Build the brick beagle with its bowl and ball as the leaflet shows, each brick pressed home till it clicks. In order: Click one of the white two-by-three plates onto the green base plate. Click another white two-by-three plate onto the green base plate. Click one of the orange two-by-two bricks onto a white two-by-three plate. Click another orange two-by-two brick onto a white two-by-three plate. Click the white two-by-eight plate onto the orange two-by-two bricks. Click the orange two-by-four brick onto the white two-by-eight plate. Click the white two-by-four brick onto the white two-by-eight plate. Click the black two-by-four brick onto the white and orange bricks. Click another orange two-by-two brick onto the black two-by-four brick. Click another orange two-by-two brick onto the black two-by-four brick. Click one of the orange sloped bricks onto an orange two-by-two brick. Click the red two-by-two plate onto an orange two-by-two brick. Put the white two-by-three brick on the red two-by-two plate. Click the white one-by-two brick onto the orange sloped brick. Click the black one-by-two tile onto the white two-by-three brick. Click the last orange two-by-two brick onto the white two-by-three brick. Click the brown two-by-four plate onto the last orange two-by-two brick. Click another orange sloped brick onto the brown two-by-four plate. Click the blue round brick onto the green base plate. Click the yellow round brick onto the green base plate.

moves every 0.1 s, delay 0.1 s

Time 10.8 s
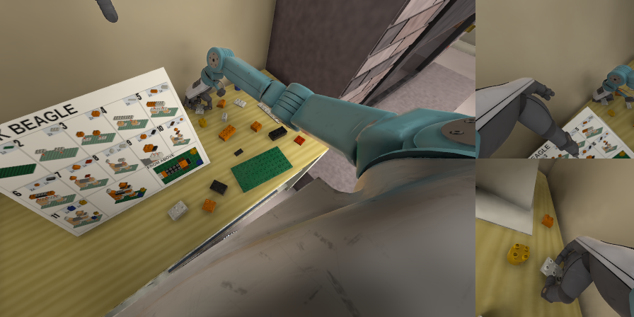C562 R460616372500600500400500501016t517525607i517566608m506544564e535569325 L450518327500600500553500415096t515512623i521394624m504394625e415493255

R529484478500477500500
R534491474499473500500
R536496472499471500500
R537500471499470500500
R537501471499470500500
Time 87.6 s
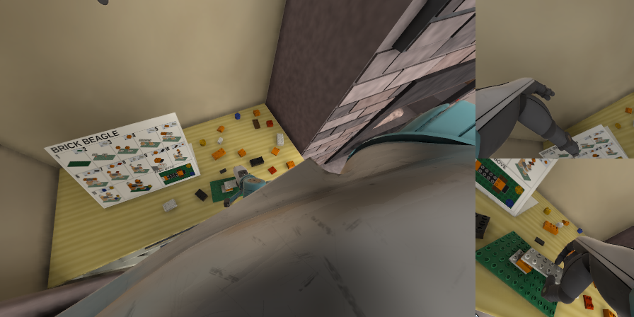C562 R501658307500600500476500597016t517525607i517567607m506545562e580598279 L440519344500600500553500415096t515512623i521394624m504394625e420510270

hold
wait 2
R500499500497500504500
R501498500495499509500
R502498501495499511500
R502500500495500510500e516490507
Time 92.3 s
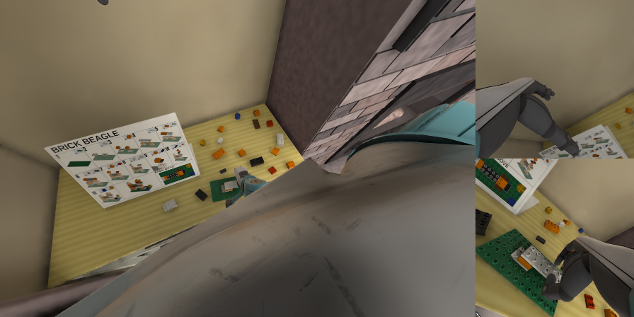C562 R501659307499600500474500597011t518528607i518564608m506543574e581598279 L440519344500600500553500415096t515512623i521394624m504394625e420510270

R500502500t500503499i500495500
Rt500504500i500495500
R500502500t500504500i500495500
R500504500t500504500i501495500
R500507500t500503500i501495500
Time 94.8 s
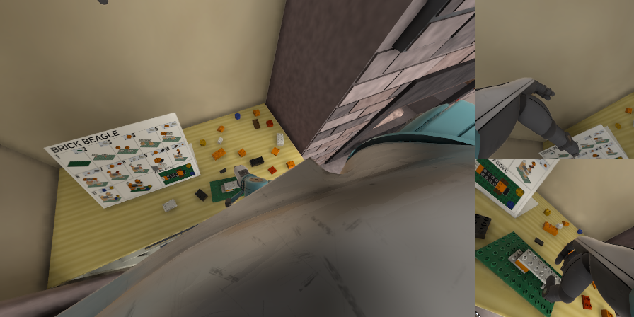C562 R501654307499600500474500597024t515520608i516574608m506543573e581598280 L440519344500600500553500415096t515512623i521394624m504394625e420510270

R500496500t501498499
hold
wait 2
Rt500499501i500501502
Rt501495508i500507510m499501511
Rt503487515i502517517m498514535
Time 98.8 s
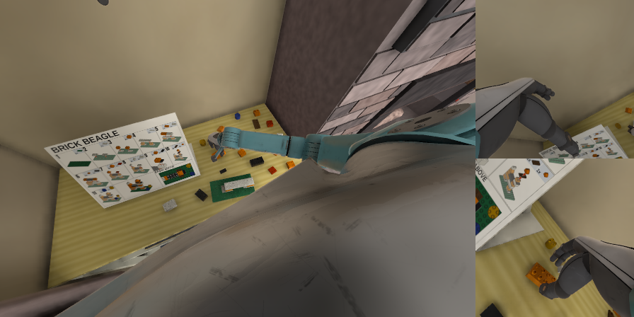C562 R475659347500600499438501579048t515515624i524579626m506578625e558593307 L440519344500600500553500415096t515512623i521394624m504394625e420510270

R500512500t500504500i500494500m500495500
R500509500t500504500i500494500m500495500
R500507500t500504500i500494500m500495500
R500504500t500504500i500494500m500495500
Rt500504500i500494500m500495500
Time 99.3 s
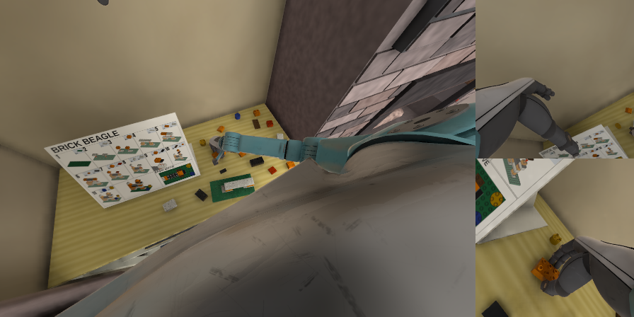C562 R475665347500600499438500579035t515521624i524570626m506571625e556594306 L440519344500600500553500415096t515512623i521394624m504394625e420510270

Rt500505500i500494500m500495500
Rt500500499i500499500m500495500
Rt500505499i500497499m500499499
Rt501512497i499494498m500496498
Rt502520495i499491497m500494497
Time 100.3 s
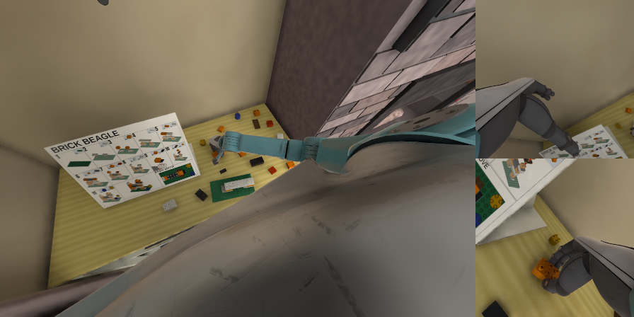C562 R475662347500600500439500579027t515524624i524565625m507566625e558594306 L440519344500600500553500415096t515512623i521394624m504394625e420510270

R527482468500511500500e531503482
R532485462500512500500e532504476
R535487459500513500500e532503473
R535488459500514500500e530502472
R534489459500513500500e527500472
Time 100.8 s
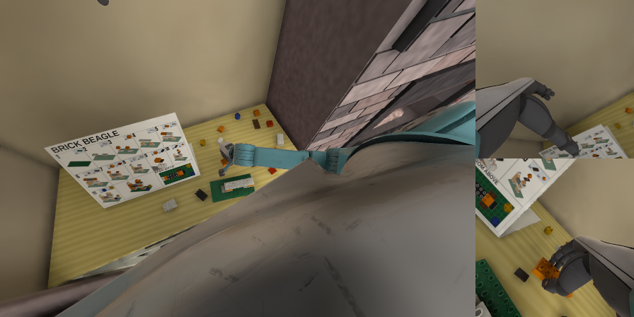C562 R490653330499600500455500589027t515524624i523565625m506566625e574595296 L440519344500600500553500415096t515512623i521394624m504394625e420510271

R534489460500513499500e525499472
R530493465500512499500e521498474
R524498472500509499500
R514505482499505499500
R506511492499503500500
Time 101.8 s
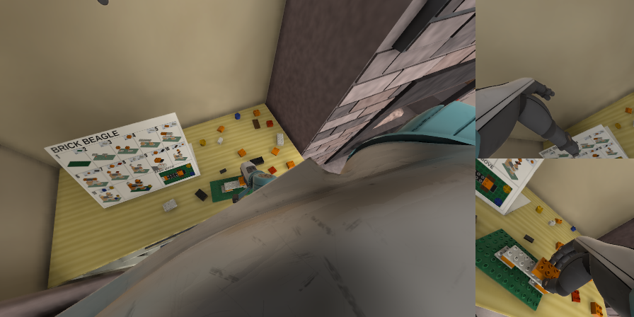C562 R508652309500600500478500597027t515524624i523565625m506566625e587595280 L440519344500600500553500415096t515512623i521394624m504394625e420510271

hold
hold
hold
R500504500
R500508499
R500507499
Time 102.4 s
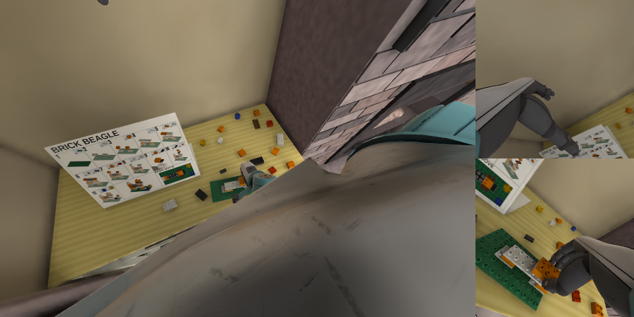C562 R508653309500600500478500598027t515524624i523565625m506566625e587595280 L440519344500600500553500415096t515512623i521394624m504394625e420510270

R500504501
R501502502
R501502503
R500502501
R499502499500499500500
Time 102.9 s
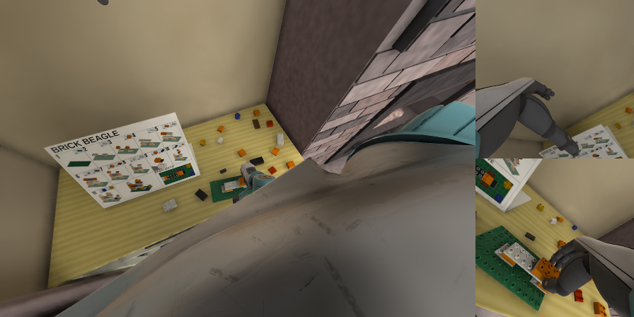C562 R508655309500600500478500597026t515524624i523565625m506566625e587595280 L440519344500600500553500415096t515512623i521394624m504394625e420510271

R500502499500500500500
R501502499500502500500
hold
R501503500500500500500
R501503500499499500500
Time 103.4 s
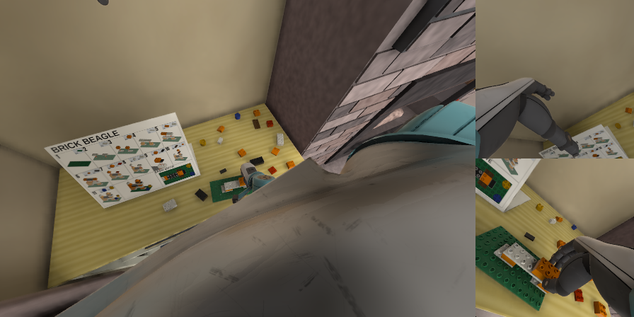C562 R508655309499600500479500598026t515524624i523565625m506566625e587595279 L440519344500600500553500415096t515512623i521394624m504394625e420510271

hold
hold
R500504500t502522494i499489497m499490497
R500506499t503532489i498483495m499485494
R500508499t503534487i498483494
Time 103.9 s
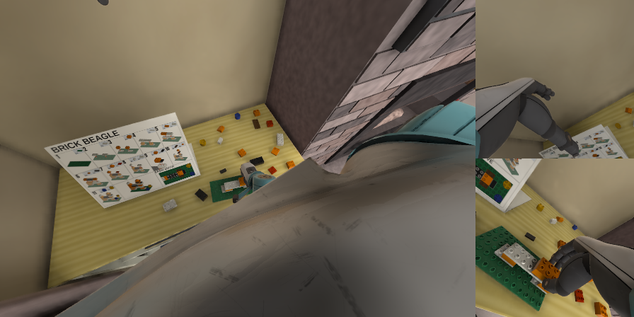C562 R508655309499600500478500598026t515524624i524565625m506565625e587595280 L440519344500600500553500415096t515512623i521394624m504394625e420510271

R501511499500500499500t504534487i498483494
R501513499m500485494
R501514499
hold
hold
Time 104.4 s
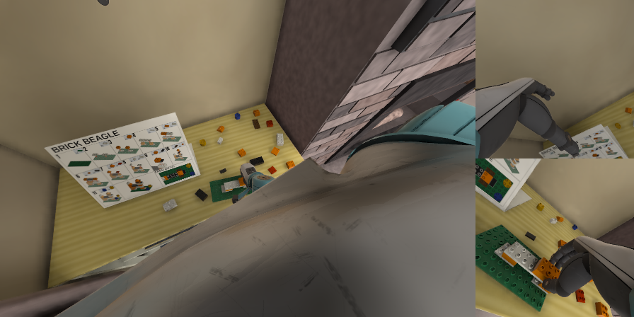C562 R508656310499600501478499598025t514524624i524564625m506564624e586595280 L440519344500600500553500415096t515512623i521394624m504394625e420510271

R501507499
R501502499
R501501499
hold
hold
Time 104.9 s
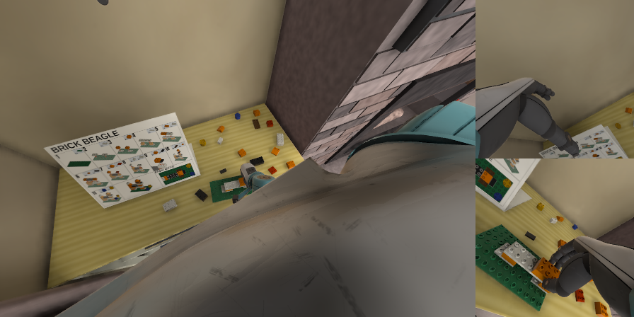C562 R508656309500600500478500598025t515524624i524564625m507565624e586595279 L440519344500600500553500415096t515512623i521394624m504394625e420510270

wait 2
R500501499t502527492i498487496m499489496
Rt501509498i499496499m500496499
R500500499t500499500i500501500m500501500e501499504
R500498499t500499500i500501500m500501500
R500493500t500499500i500502500m500502500
R501487501t500499500i500502500m500502500
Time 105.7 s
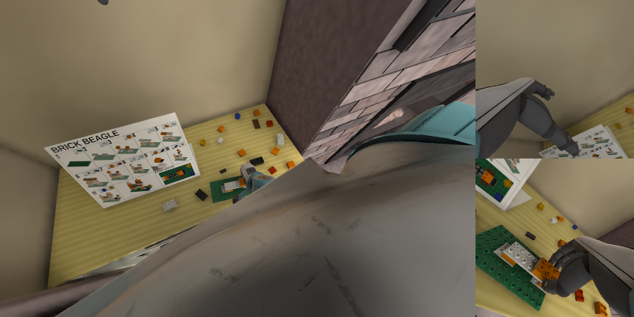C562 R508655309500600500478500598030t515522624i524566625m507567625e587595280 L440519344500600500553500415096t515512623i521394624m504394625e420510270

R502481503500502500500t500495500i500507500m500506500
R505478506500505500500t500490500i500512500m500511500
R511483514500513500500t500490500i500513500m500513500
R517491523500520500500
R521498528500525500500
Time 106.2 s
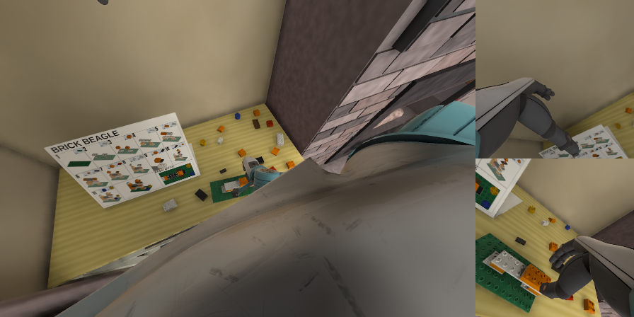C562 R511646312500600500488500599049t515514624i524578625m507577625e587594280 L440519344500600500553500415096t515512623i521394624m504394625e420510270

R523501531500527500500t500499500i500502500e493504501
R524503532500528500500e490505503
R524504532500528499500e488506502
R524505531500528499500e485507502
R523505532500528500500e484506504
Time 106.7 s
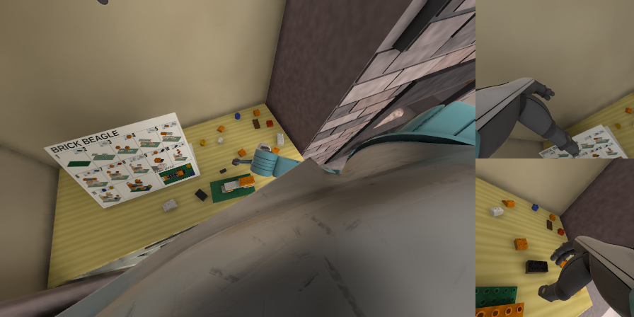C562 R523647328499600499537501593056t515511624i524582625m507582625e583597280 L440519344500600500553500415096t515512623i521394624m504394625e420510270

R523505532500528500500e482506507
R524505532501528499500
R524505531500527499500
R523505531500527500500
R523505532500528500500
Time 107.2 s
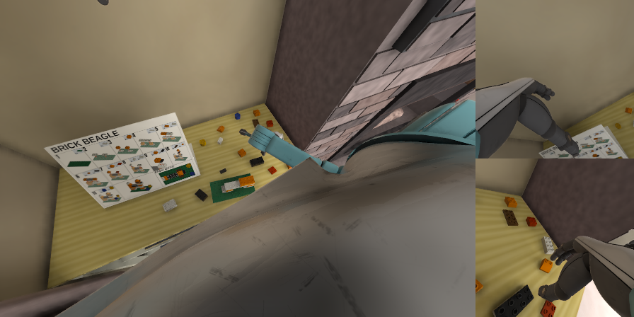C562 R536650346499600499578501562056t515511624i524582625m507582625e574600284 L440519344500600500553500415096t515512623i521394624m504394625e420510270

R524505532501528499500
R524504532501527499500
R523504530500526500500e481492529
R519504526500523500500
R516505521500518499500
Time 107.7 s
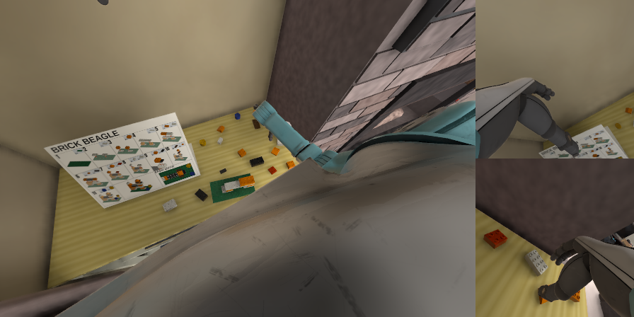C562 R549652364499600499599501511056t515511624i524582625m507582625e560597299 L440519344500600500553500415096t515512623i521394624m504394625e420510270

R510507514501512499500
R506508508501507500500
R503506503
R500504500
R499502500
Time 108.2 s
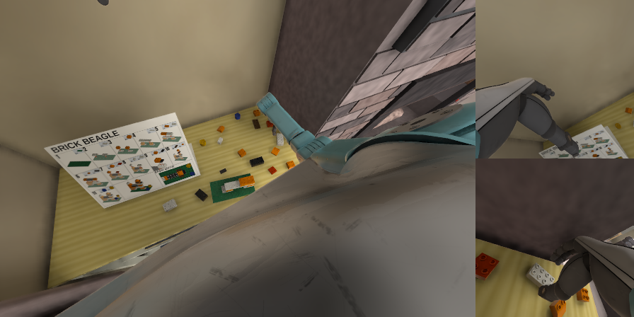C562 R554656369499600500600501494056t515511624i524582625m507582625e556595304 L440519344500600500553500415096t515512623i521394624m504394625e420510270

R500501500
hold
hold
R501506499t500506500i500495500m500495500
R502512499500501500500
R501515499i500495500
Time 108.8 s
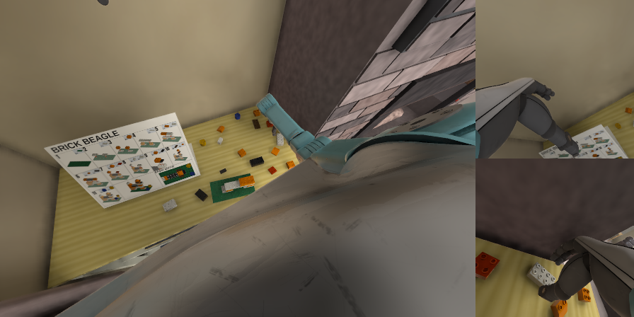C562 R554657369499600500600501495055t515512624i524581625m507581625e556595304 L440519344500600500553500415096t515512623i521394624m504394625e420510271

R501514500t500504500i500495500m500495500
R501512500t500504500i500495500m500495500
R500509500t500504500i500495500m500495500
R500506500t500504500i500495500m500495500
R500503500t500504500i500495500m500495500
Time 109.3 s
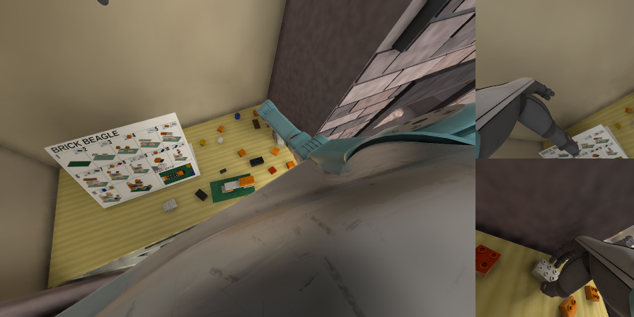C562 R554664369499600500600501494039t515519624i524573625m507573625e554595305 L440519344500600500553500415096t515512623i521394624m504394625e420510270

R500501500t500504500i500495500m500495500
Rt500504500i500495500m500495500
Rt500504500i500495500m500495500
Rt500501500i499499500m499500500
Rt501508499i499497499m499498499
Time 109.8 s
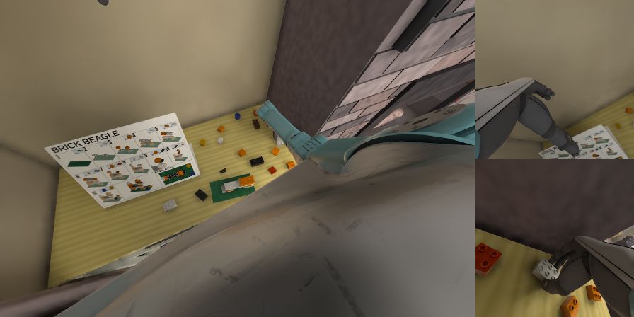C562 R554665369499600500600501494029t515522625i524566626m507566626e553595305 L440519344500600500553500415096t515512623i521394624m504394625e420510271

Rt501515497i499494498m499495498
Rt502519495i499491497m500492497
R500494500
R499487499500499500500t501518495i499489497m500490496
R494481493500495500500
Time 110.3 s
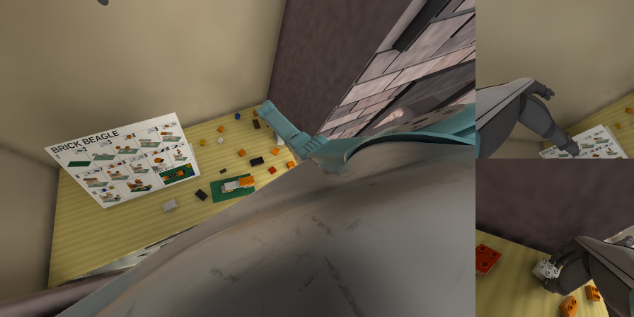C562 R554663369499600500600501494027t515525624i524566625m506566625e554595305 L440519344500600500553500415096t515512623i521394624m504394625e420510270

R487477486500489500500
R479479478500481500500m499491497
R472484471500476500500e520509473
R468489467499473500500
R467492466499472500500
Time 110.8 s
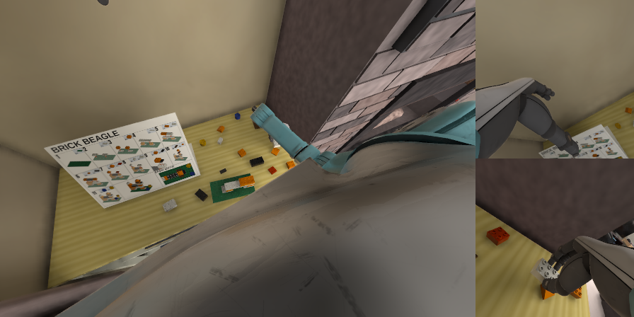C562 R542652356500600500595500530025t514525624i525566625m506564624e563600292 L440519344500600500553500415096t515512623i521394624m504394625e420510271

R467494467500472500500
R468494467500472500500
R468493467500472500500e515500488
R468493467499472500500e513499491
R468493467499473500500e510499493
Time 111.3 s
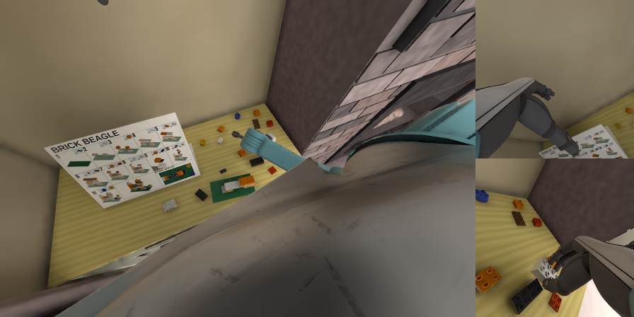C562 R524648338500600500567500574025t514525624i525566625m506564625e571601283 L440519344500600500553500415096t515512623i521394624m504394625e420510270

R467493467500473501500e508498495
R467493467500472501500t503518495m500493498
R468494467500472500500
R468495467500472500500
R468496467499473501500
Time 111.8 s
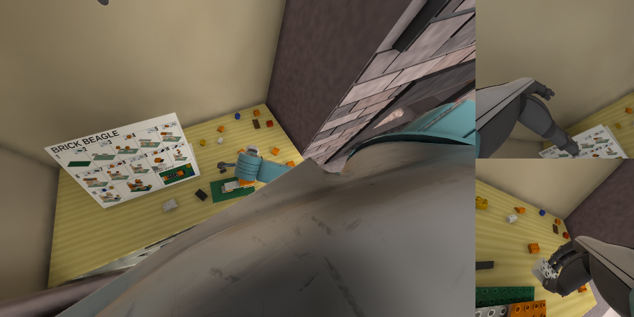C562 R508645322500600501526499596025t514525624i525566625m506564625e573601281 L440519344500600500553500415096t515512623i521394624m504394625e420510271

R469498469499474501500e498500504
R470501471500475500500e496500505
R476507475500479500500e496501503
R482511481499484500500
R490514489499491500500
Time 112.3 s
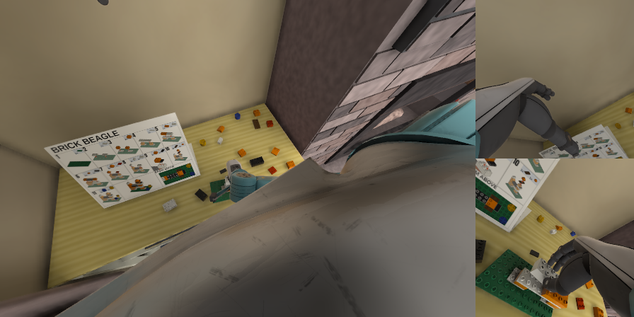C562 R494646307500600500482500598024t515526624i525565625m506565625e572601282 L440519344500600500553500415096t515512623i521394624m504394625e420510270

R496515496
R499511499
R500505500500500501500
R501504500t502512497i499495499m500493497
hold
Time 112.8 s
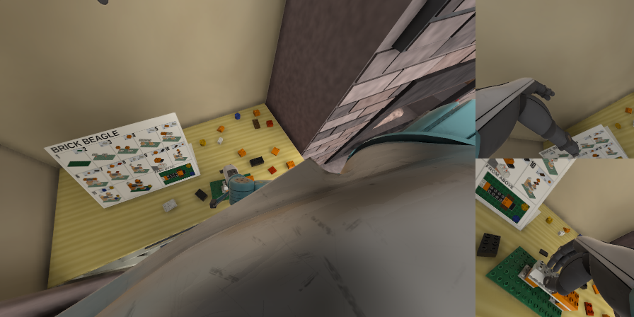C562 R491651305499600500477499597019t515528623i524561624m506564625e571601281 L440519344500600500553500415096t515512623i521394624m504394625e420510271

Rt502514497i499495499m500492497
Rt502516496i499495499m500491497
hold
hold
R504506500502501500500
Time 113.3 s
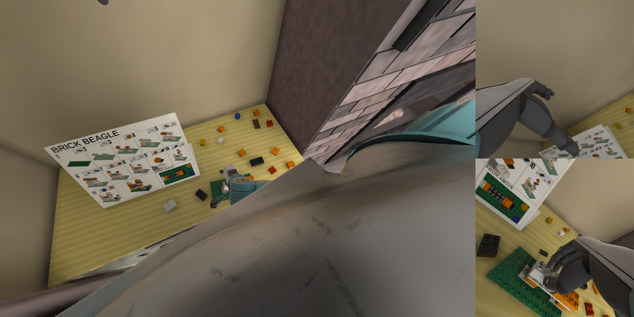C562 R491651305499600500477499597019t515528624i524561625m506564625e572601281 L440519344500600500553500415096t515512623i521394624m504394625e420510271

R507508499504502501500
R508511499504502500500
R508513500503502499500
R507514501
R506515502
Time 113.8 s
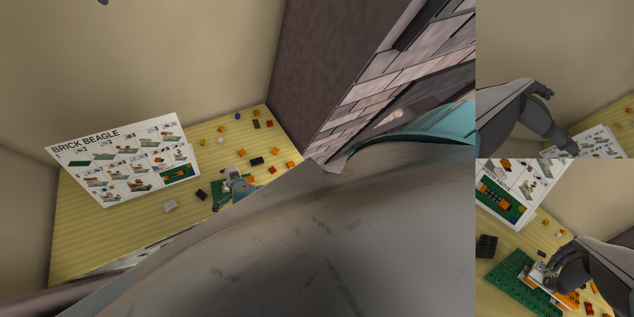C562 R492651305496600508479492597019t516527624i524560624m507563624e573601279 L440519344500600500553500415096t515512623i521394624m504394625e420510271

R506516503
R506517503
hold
R506518502498500497500i499497499m499494498
R507518501498501497500
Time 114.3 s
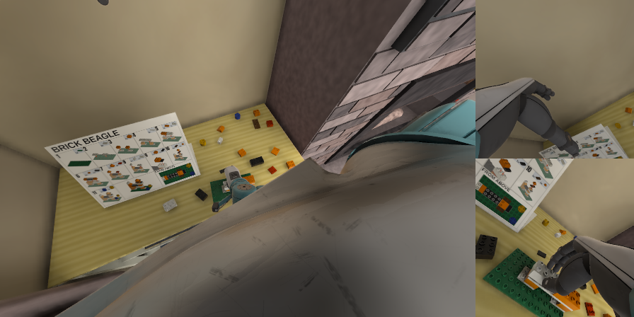C562 R492651305496600508479491597020t515525624i523558623m507561623e573601280 L440519344500600500553500415096t515512623i521394624m504394625e420510271

R507518501499502497500
R507518502
R507518502498500497500
R507518503
hold
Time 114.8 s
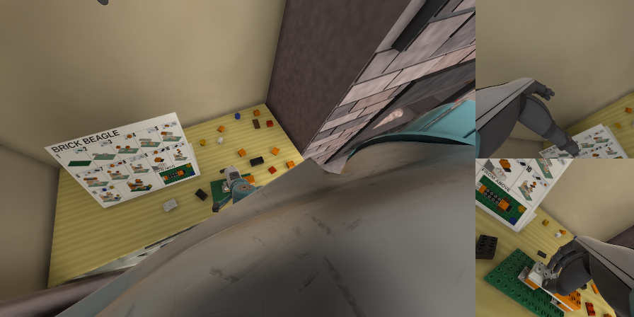C562 R492652305495600508479491597020t515523624i523557622m506560622e573601280 L440519344500600500553500415096t515512623i521394624m504394625e420510271

hold
R507514502
R507511502
R508511504495502495500
R508511505492502494500
R509512504491502494500e497499508
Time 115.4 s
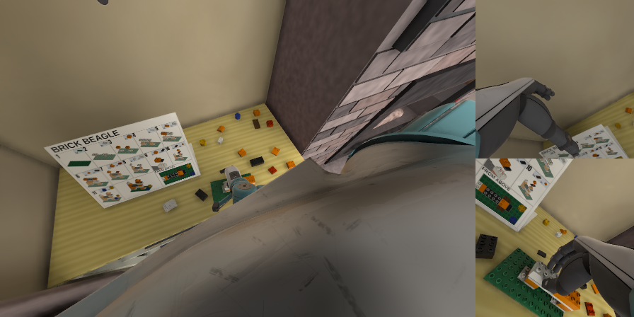C562 R492651305497600505479494598020t515524624i523558623m506561623e573601280 L440519344500600500553500415096t515512623i521394624m504394625e420510271

R509512503492502494500
R509513502494501494500
R508514501
R508515500498501497500
hold
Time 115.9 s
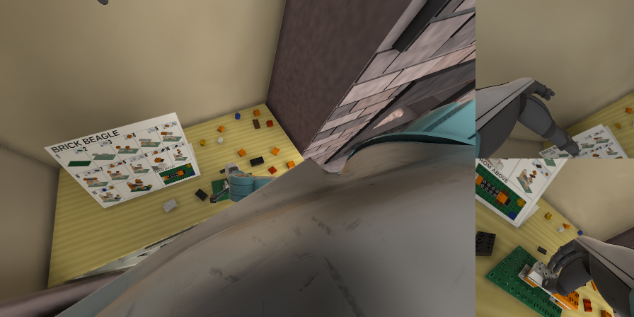C562 R493651307502600496480504598020t515524624i523558622m506561623e571601283 L440519344500600500553500415096t515512623i521394624m504394625e420510271

hold
R509514500502501497500
R511512500506502498500
R511512501507503498500
R510512502507503498500
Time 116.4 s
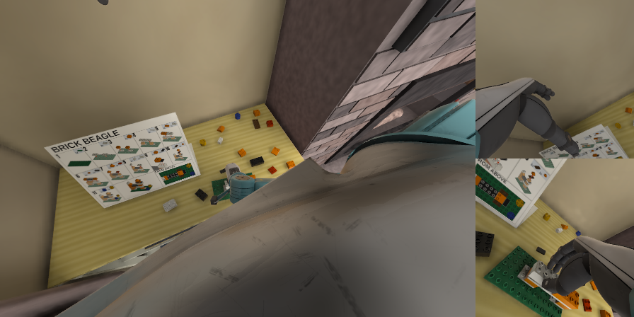C562 R494651307501600501481499598020t515524624i523558622m506561623e572601281 L440519344500600500553500415096t515512623i521394624m504394625e420510271

R508512501504502498500
R505511500
R504511500
hold
hold
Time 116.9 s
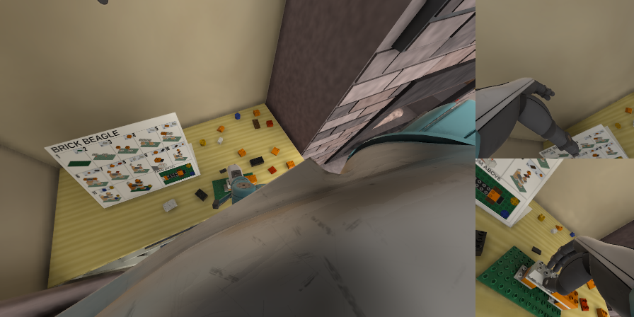C562 R495652307501600508483492598020t515526624i523559623m506562624e573601280 L440519344500600500553500415096t515512623i521394624m504394625e420510271

R504511499502501499500
R505512498505501500500
R505512498507500501500
R505512498507500500500
R504512499507501500500
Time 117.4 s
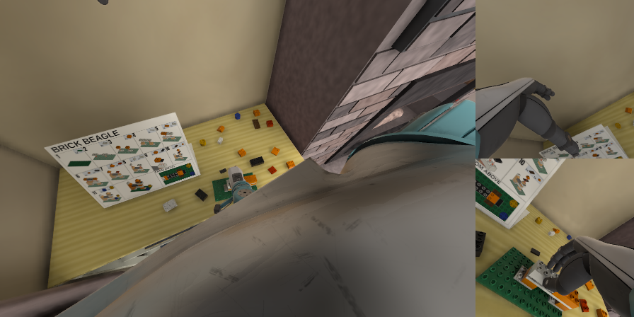C562 R495652307498598517484482597020t515526624i523559623m506562624e574601278 L440519344500600500553500415096t515512623i521394624m504394625e420510271

R504511499506501500500
R504511500t502516495m500494498
Rt502512497i500497500m500494499
hold
Rt502514497i499496499m500493498
hold
Rt502516496i499495499m499492498
R503510502t501512497i500496499m500494498
R502505501499500500500t500504499i500499499m500498499
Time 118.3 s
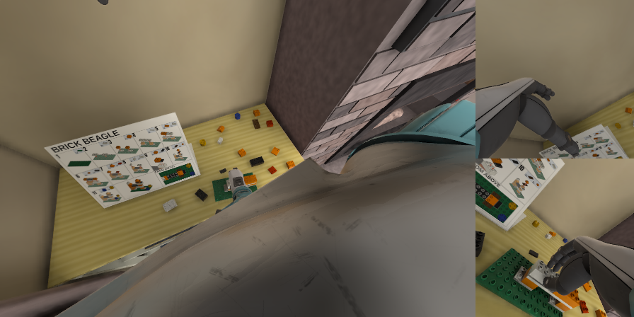C562 R496653306497597525484475595019t515528623i523560624m506564624e574601276 L440519344500600500553500415096t515512623i521394624m504394625e420510271

R500501500t500499500i500501500m500501500
R499499500500500500500t500498500i500501500m500501500
R500498501499500500500t500498500i500502500m500502500
R500497502493498499500t500497500i500503500m500503500
R500497504486496498500t500494500i500509500m500507500e503496516
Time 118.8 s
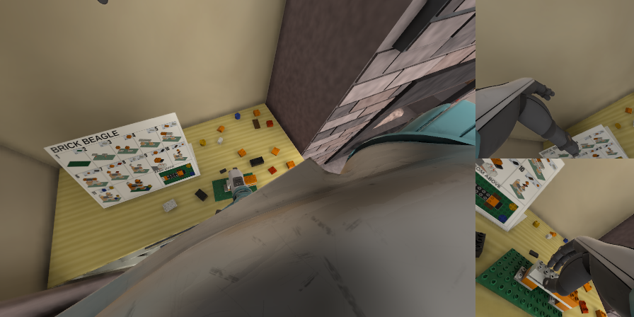C562 R496652305497597523484477596023t515526623i523562624m506566624e574601275 L440519344500600500553500415096t515512623i521394624m504394625e420510271

R499497504483496497500t500489501i500514501m500511501
R499498503485496497500t501492501i500512501m500510501
R499499501491497499500i500508501
hold
Rt500499500
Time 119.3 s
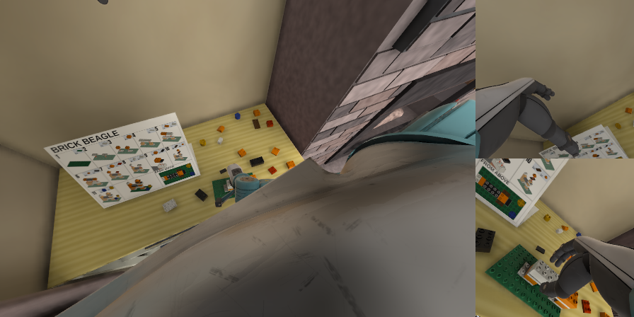C562 R495651306500600500477500597046t515516624i524577625m506578625e575600282 L440519344500600500553500415096t515512623i521394624m504394625e420510270

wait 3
R501498499t500506500i500495500m500495500
R501495498
R500495498i500495500m500495500
R500497499t500504500i500495500m500495500
Rt500504500i500495500m500495500
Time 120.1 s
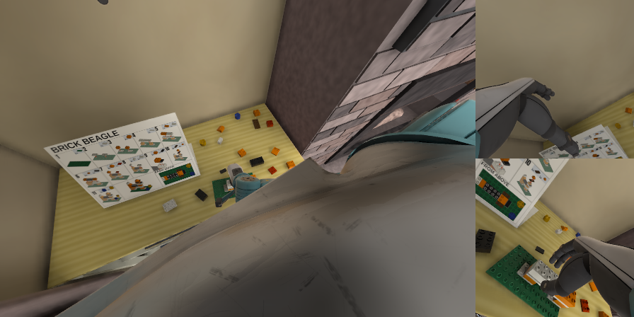C562 R495649305499600500477500597038t515521624i524573625m506573625e575600282 L440519344500600500553500415096t515512623i521394624m504394625e420510270

Rt500504500i500495500m500495500
Rt500504500i500495500m500495500
Rt500505500i500495500m500495500
Rt500505500i500495500m500495500
Rt500505500i500495500m500495500
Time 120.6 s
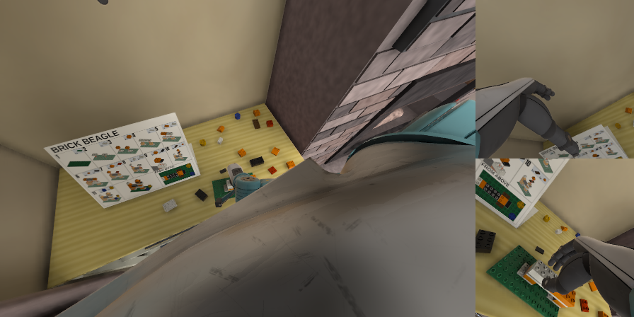C562 R495649305499600500477500597025t515526625i524565625m506566625e575600282 L440519344500600500553500415096t515512623i521394624m504394625e420510270

Rt500505500i500495500m500495500
Rt500505500i500495500m500495500
R500501500t499505500i500495500m500495500
Rt499505500i500495500m500495500
Rt500505500i500494500m500494500
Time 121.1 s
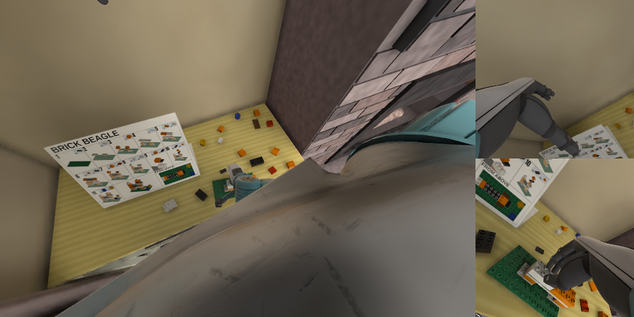C562 R495649305499600500477500597010t515533625i524558626m506558626e575600282 L440519344500600500553500415096t515512623i521394624m504394625e420510270

R500501500t500505500i500494500m500494500
Rt500505500
R500501500t500505500
R500503500t500504499i500497499m500497499
R500505500t501508497i499496498m500496498
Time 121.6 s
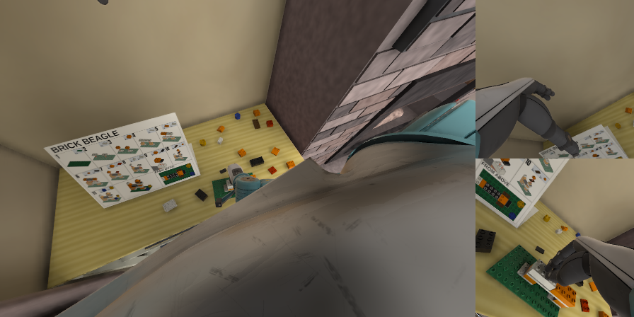C562 R495650305499600500477500597000t515540625i524551626m506551626e575600282 L440519344500600500553500415096t515512623i521394624m504394625e420510270

R500507500t501509496i499495498m499495497
R500510499t500504498i499497499m500497499
R500513499t501508497i499496499m500497499
R501514499t501512496i499495499m500497500
R501513499
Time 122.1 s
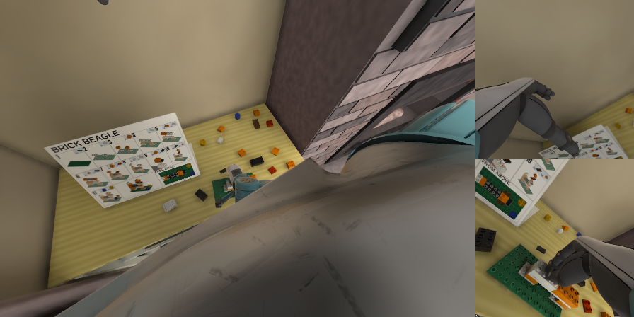C562 R495652306499600501477499597000t515539625i523548625m506546622e575600282 L440519344500600500553500415096t515512623i521394624m504394625e420510271

R501511499i499497499
R502506499
R502500499
R502496499
R501494500
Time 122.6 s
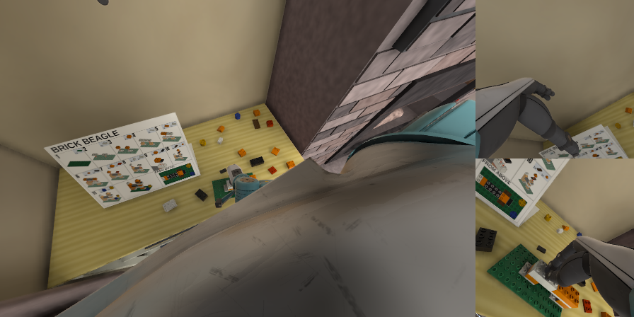C562 R495651305499600500477500597000t515540624i523547625m506546623e575600281 L440519344500600500553500415096t515512623i521394624m504394625e420510270

R500495500t501510497i499498499m500499499
R500497500e500499504
hold
Rt501509497
Ri500499499
